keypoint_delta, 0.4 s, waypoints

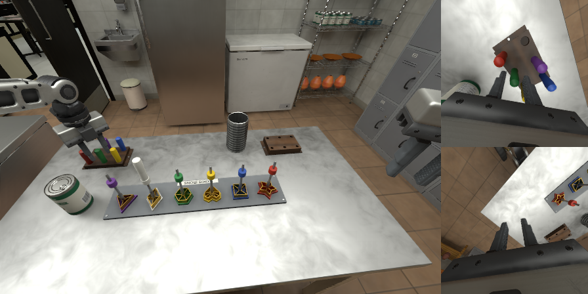R 300 221 179, 0 100 0, -90 0 44, 28. L -384 395 397, 0 100 0, 63 0 77, 35. Base. Head 3 43. Camera 452, 0 68 73, 100 0 0

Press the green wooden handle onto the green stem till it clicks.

R500500500 L500504500500500500500500500 B500500500
